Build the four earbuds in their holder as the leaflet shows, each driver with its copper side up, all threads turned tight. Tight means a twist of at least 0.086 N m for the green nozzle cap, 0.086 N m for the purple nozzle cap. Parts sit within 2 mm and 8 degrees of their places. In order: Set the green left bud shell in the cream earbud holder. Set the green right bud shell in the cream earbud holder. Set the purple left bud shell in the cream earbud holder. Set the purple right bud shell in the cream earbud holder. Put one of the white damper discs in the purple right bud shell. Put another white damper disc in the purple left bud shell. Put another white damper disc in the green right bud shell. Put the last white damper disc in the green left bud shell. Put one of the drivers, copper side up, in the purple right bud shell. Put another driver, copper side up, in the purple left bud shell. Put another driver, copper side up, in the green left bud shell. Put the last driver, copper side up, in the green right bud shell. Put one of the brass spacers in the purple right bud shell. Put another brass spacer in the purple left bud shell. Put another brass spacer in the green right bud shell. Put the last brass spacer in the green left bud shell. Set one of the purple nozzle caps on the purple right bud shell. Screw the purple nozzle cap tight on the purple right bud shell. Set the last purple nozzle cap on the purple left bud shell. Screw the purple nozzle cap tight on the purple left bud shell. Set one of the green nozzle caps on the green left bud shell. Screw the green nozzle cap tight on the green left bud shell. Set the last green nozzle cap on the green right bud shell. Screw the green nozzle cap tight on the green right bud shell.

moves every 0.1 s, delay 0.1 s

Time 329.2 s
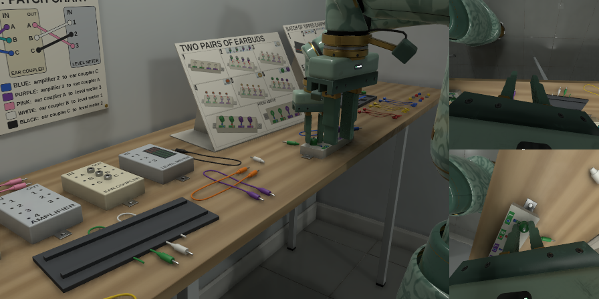C521 R556594514500600500401500517019e593521574 L544556411500600500422500437029e590504356

R501500500500554499500
R500499500500554499500
R500499500500554499500
R500500500500555499500e498492497
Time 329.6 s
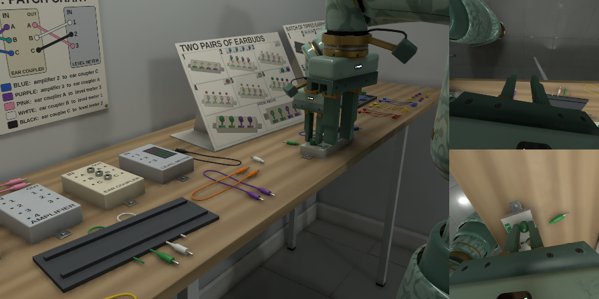C521 R556594514500600500437500578019e593517573 L544556411500600500422500437029e590504356

R501500500500555499500
R501499500500554499500
R500500499500554499500
R500500499500554498500
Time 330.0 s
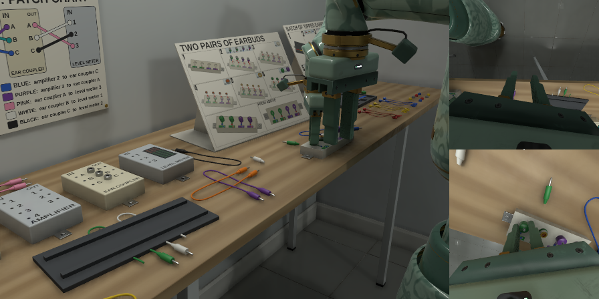C521 R556594514499600500515500599019e592513572 L544556411500600500422500437029e590504356

R500500500500554499500
R501499500500550499500
R501499500500531500500
R500500500500511500500
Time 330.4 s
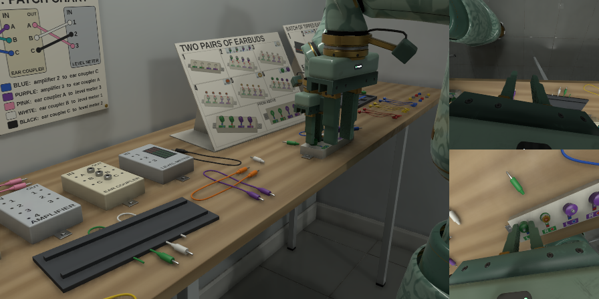C521 R556594514500600500581500558019e591507570 L544556411500600500422500437029e590504356

hold
hold
R500499500500500500510
R500499500500500500507
hold
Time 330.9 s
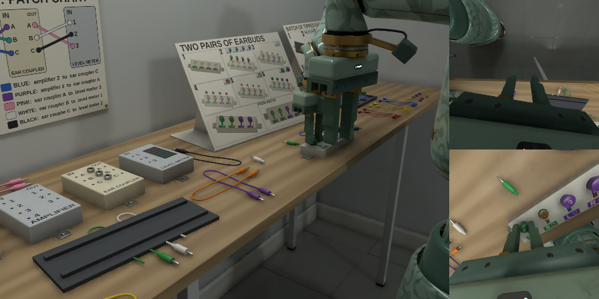C521 R555594514500600500587500550019e591506569 L544556411500600500422500437029e590504356

hold
R501500500
hold
R501500500500496500500
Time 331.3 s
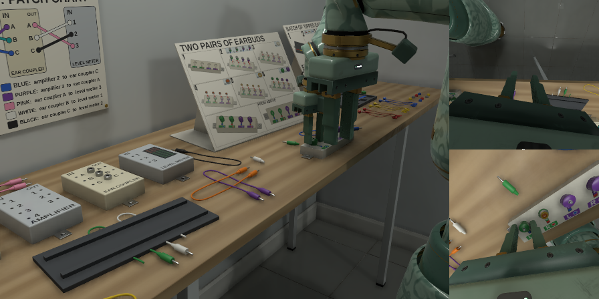C521 R555594514500600500587500550026e591506569 L544556411500600500422500437029e590504355

R500499500500477501500
R500499500500457501500
R501500500500448501500
R500500500500446501500
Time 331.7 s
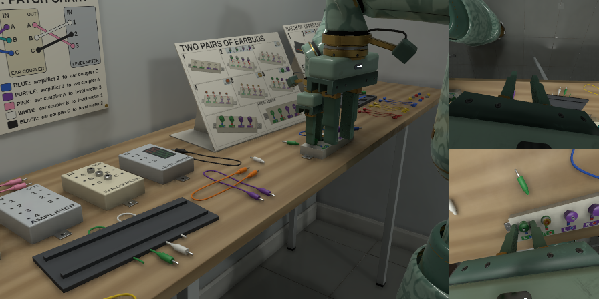C521 R556594514500600500557500582026e591509570 L544556411500600500422500437029e590504355

R500500500500445501500
R500500501500446501500
R501500500499446501500
R501500500499446501500
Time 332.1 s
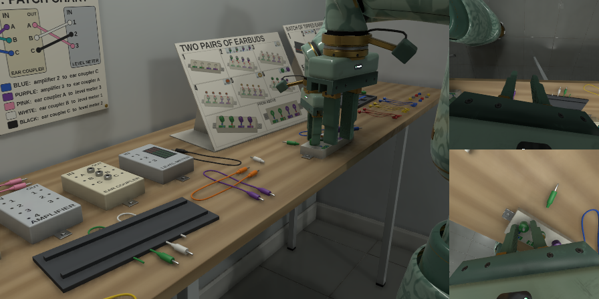C521 R556594514500600500478500598026e592515572 L544556411500600500422500437029e590504355

R500499500500446501500
R500499500500446501500
R501500500500446501500
R500500500500446502500
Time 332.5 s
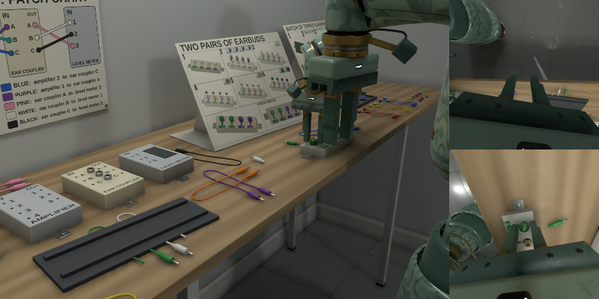C521 R556594514500600500413500550026e593520574 L544556411500600500422500437029e590504355

R500500500500445502500
R501500500500446501500
R501500500500446501500
R500500500499446501500
